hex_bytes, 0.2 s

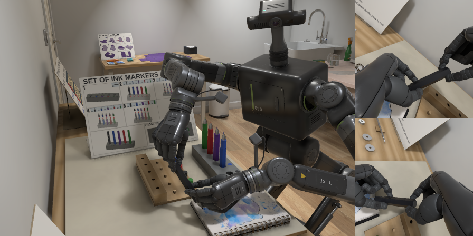R -10 394 709, 0 100 0, -46 0 -89, 5, tips 15 32 124, 16 60 125, 7 45 63, -10 43 56, -22 42 51. L 29 454 688, -85 30 44, 46 0 89, 6, tips 16 -31 124, 16 -59 125, 7 -45 62, -10 -43 56, -22 -42 50. Base. Camera 536, -1 35 94, 100 2 0

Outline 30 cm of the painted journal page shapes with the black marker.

8408427FF800800800FFF8008008008008008008008008008008008008008008007F07B97CF800800800FFF7FC7EA8007F87F3804800800800800800800800800800800800800
